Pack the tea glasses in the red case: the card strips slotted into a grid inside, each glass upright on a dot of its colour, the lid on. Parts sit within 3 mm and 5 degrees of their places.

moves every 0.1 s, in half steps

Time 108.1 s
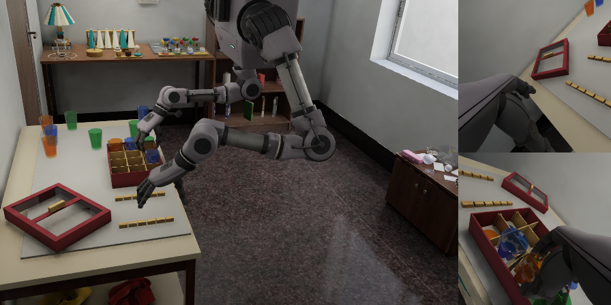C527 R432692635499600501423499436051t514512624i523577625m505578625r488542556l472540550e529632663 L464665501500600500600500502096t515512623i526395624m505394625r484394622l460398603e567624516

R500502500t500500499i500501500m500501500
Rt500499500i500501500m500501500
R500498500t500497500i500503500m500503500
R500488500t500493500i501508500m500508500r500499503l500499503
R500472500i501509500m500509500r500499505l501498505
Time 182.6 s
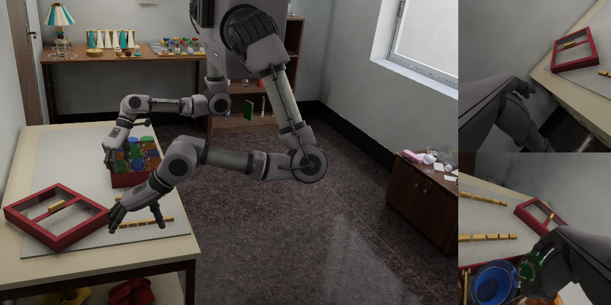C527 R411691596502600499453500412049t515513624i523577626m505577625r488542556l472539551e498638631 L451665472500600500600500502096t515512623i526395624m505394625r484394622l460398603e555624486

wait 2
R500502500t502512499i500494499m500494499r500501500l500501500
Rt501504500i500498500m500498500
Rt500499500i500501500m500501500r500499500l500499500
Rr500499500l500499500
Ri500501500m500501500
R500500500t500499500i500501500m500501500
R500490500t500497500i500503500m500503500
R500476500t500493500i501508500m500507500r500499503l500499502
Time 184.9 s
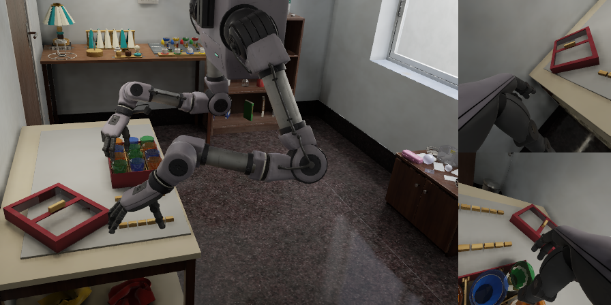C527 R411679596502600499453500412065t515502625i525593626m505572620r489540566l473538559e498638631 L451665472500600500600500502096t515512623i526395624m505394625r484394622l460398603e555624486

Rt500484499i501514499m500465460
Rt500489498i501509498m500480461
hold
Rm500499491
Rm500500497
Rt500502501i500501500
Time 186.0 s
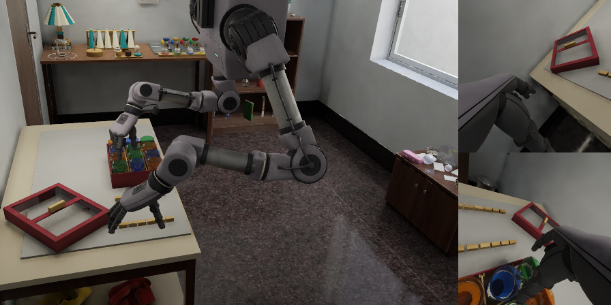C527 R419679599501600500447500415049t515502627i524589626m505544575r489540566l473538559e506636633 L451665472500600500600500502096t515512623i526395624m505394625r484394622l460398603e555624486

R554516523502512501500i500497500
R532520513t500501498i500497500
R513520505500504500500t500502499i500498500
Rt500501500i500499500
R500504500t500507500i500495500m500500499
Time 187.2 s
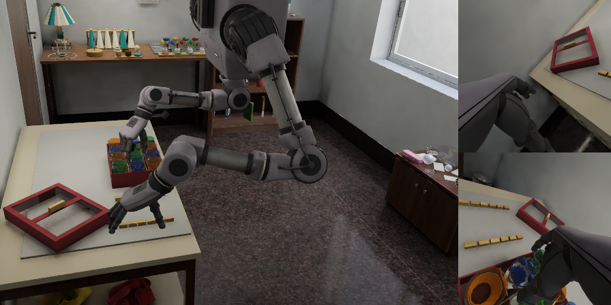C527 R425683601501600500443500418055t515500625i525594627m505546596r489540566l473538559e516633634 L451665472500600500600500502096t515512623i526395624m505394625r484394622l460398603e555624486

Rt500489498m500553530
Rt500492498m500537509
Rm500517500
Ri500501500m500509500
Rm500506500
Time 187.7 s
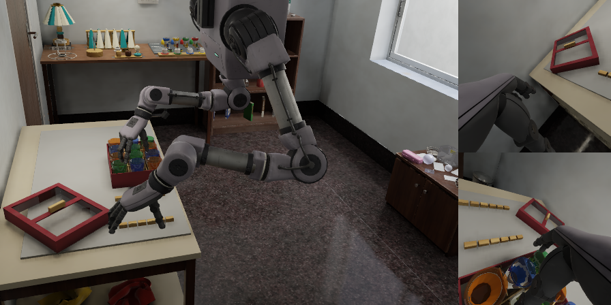C527 R425683601500600500443500418096t515488623i526606624m505604625r489540566l473538559e516633634 L451665472500600500600500502096t515512623i526395624m505394625r484394622l460398603e555624486

hold
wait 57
Rm500495500
Rm500471496
Ri500501500m500446477
Rm500447460
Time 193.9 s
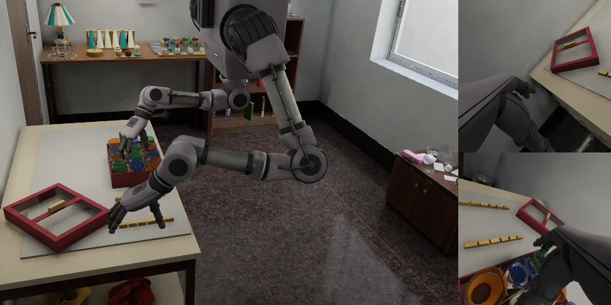C527 R425683601501600500443500418088t515487623i526605625m505576620r489540566l473538559e516633634 L451665472500600500600500502096t515512623i526395624m505394625r484394622l460398603e555624486

Ri500499500m500468455
Ri500499500
Rm500499489
Ri500501500m500499496
hold
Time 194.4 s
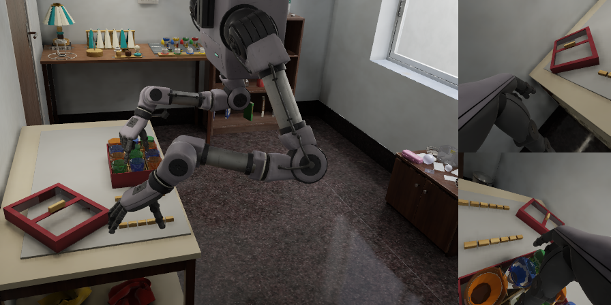C527 R425683601500600500443500418072t515487623i526605624m505544575r489540566l473538559e516633634 L451665472500600500600500502096t515512623i526395624m505394625r484394622l460398603e555624486

hold
Rt500505501i500496501
Rt500510502i499493501
Rt500513502i499491501
Rt500513501i499490500
Rt500512500i499490500
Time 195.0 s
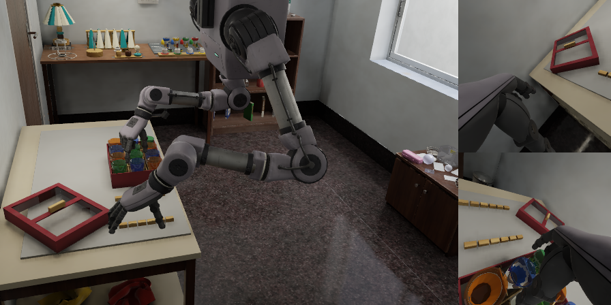C527 R425683601500600500443500418054t515500625i525595626m505543574r489540566l473538559e516633634 L451665472500600500600500502096t515512623i526395624m505394625r484394622l460398603e555624486

Ri499490500
Rt500503500i500496500
Ri500501500
Rt500501500i500499500
Rt500502500i500497500
Rt500508500i499490500m500500498r500500498l500500499
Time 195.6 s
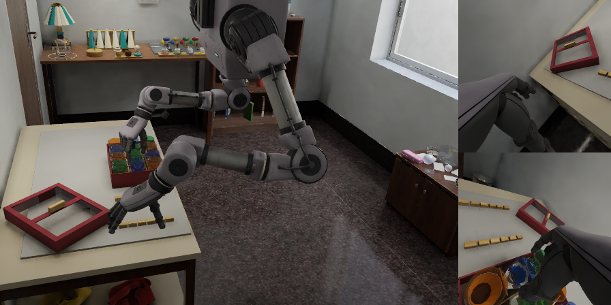C527 R425683601500600500443500418041t515508625i524585626m505543574r489540566l473538559e516633634 L451665472500600500600500502096t515512623i526395624m505394625r484394622l460398603e555624486

Rt501513499i499487499m500500497r500500497l500500497
Rt500498500i500501500m500500501r500500501l500500501
Rt500495500m500500502
Ri501507500l500500502
hold
hold
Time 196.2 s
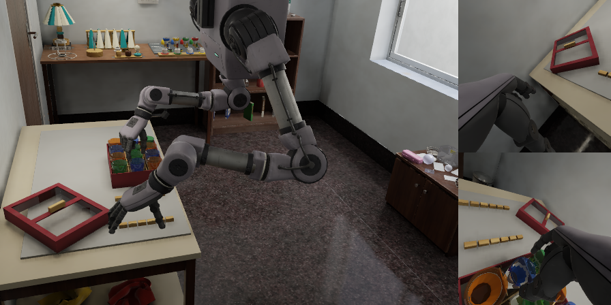C527 R425683601501600500443500418039t515509625i524584625m505543574r489540566l473538560e516633634 L451665472500600500600500502096t515512623i526395624m505394625r484394622l460398603e555624486

R500508500
R500514500
R502520501
R500522500
R500524500
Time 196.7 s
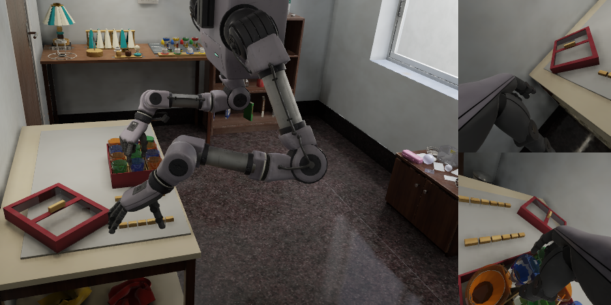C527 R425687601501600500443500418040t515509625i524584625m505543574r489540566l473538560e516633634 L451665472500600500600500502096t515512623i526395624m505394625r484394622l460398603e555624486

R500522500
R500520500
R500516500
R500510500
hold
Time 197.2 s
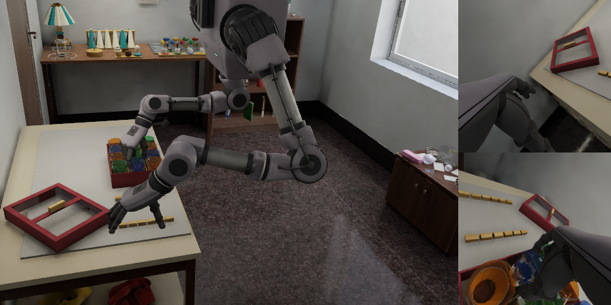C527 R425691601501600500443500418040t515509625i524584625m505543574r489540566l473538560e515633634 L451665472500600500600500502096t515512623i526395624m505394625r484394622l460398603e555624486

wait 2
Rt500505500i500496500
Rt500506500i500495500
Ri500495500
Ri500495500
Rt500499500i500498500
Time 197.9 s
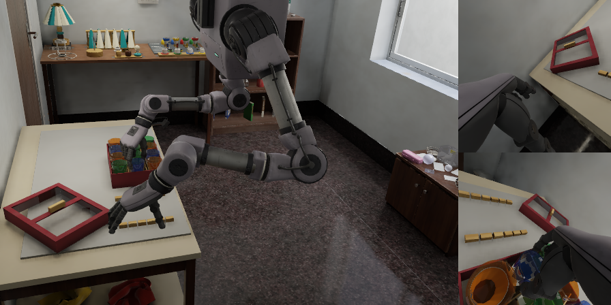C527 R425691601501600500443500418033t515513625i523579626m505543574r489540566l473538560e515633634 L451665472500600500600500502096t515512623i526395624m505394625r484394622l460398603e555624486

Rt500504500i499494500m500500498r500500498l500500499
Rt500510499i499491499m500500497r500500497l500500497
Rt501512499i499490499m500500497
R501498498t501513498i499489498m500500497r500500497
R501496498t502513498i499488498m500500497r500500497l500500498
R501496498m500500497l500500498
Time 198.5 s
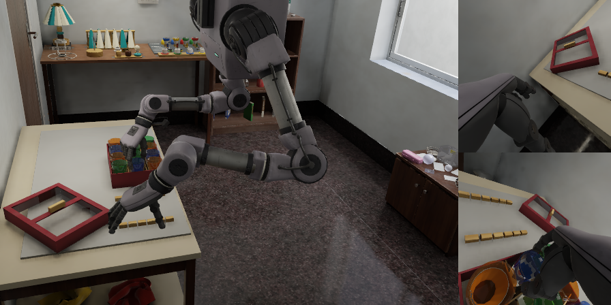C527 R425691601501600500443500418031t514514624i523578626m505543570r489540562l473538556e515633634 L451665472500600500600500502096t515512623i526395624m505394625r484394622l460398603e555624486

R501500498m500500497r500500497l500500498
R501504498t502512499m500500497l500500498
R501502498m500500497r500501497l500501498
hold
Rm500500497r500501498l500501498
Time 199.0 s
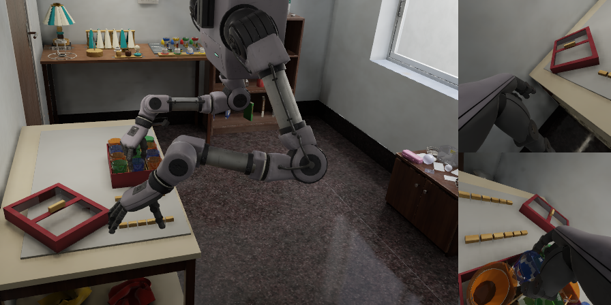C527 R425691601500600500443500418031t514514624i523578626m505543565r488541558l473539553e516633633 L451665472500600500600500502096t515512623i526395624m505394625r484394622l460398603e555624486

hold
Rt501506499i499494499m500500499
Rt500500499i500499500m500500502r500500501l500500501
Rt500499500i500501500m500500502
hold
Rt500500501i500501500
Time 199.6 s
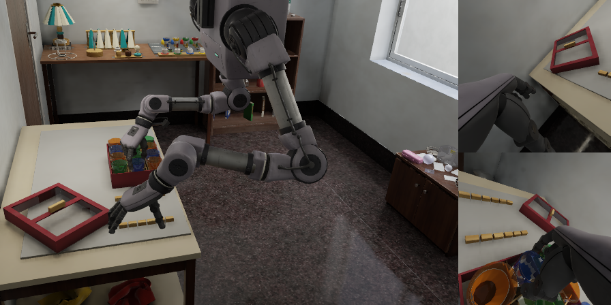C527 R425691601501600500443500418034t514512624i523579626m505543565r488541558l473539553e516633633 L451665472500600500600500502096t515512623i526395624m505394625r484394622l460398603e555624486

Rt500499500i500501500
Rt500496500i500505500
Rt501496500m500500504r500499504l500499503
Rm500500506r500499506l500499504
Rt501499500m500500506r500499506l500499505
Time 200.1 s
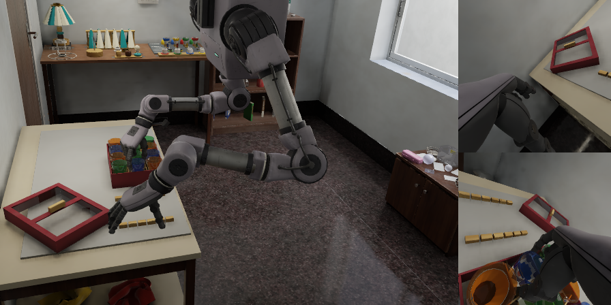C527 R425691601500600500443500418040t514508624i524584626m505543569r489540561l473538555e516633633 L451665472500600500600500502096t515512623i526395624m505394625r484394622l460398603e555624486

R500496500m500500505r500500504
R500490500t500501500l500500502
R500482500l500500501
R500478500m500500501r500500501l500500501
R500470500
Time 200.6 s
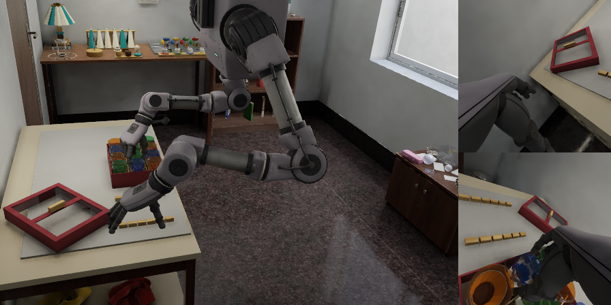C527 R425688601500600500443500418040t515509624i524584626m505543574r489540565l473538559e516633633 L451665472500600500600500502096t515512623i526395624m505394625r484394622l460398603e555624486

R500458500
R500456500
R500466500
R500480500
R500490500
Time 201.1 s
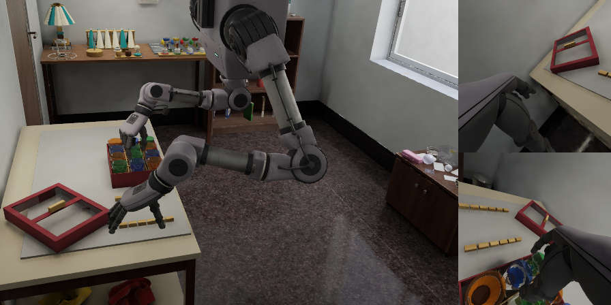C527 R425679601500600500443500418040t515509624i524584626m505543574r489540566l473538559e516633633 L451665472500600500600500502096t515512623i526395624m505394625r484394622l460398603e555624486

hold
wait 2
Rt500499500i500501500m500500501
Rt500495501i501507501m500501512
Rt500487500i501511501m500513534
Rt500483499i502517499m500544547
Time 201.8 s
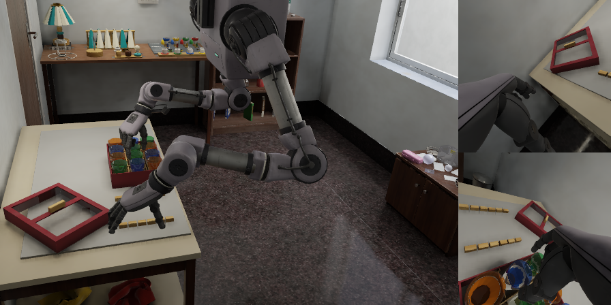C527 R425679601501600500443500418049t515503625i524591627m505544589r489540566l473538559e516633633 L451665472500600500600500502096t515512623i526395624m505394625r484394622l460398603e555624486

Rt501484498i501515498m500558537
Ri501509498m500549516
Ri500504499m500526502
Rt500499500
hold
